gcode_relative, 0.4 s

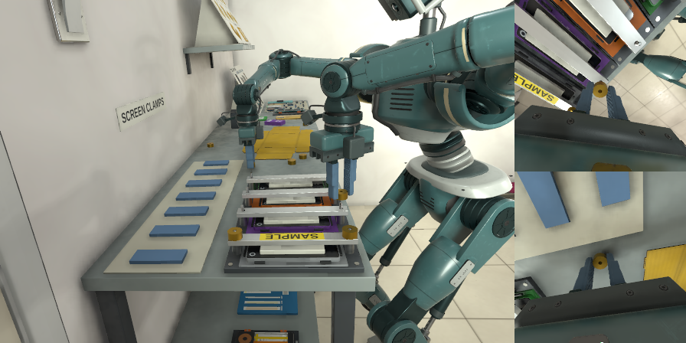R 462 -197 14, 0 0 -100, -30 -95 0, 24. L 366 233 77, -1 -1 -100, -98 -19 1, 25. Base. Camera 639 795 343, -18 -92 -34, -97 22 -7

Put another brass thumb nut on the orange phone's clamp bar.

T1 G91 G1 X3.9 Y15.5 Z63.2 A0.0 B0.4 C9.1 S13.5
T2 G91 G1 X-0.1 Y0.2 Z-1.1 A0.0 B0.0 C0.0 S13.5
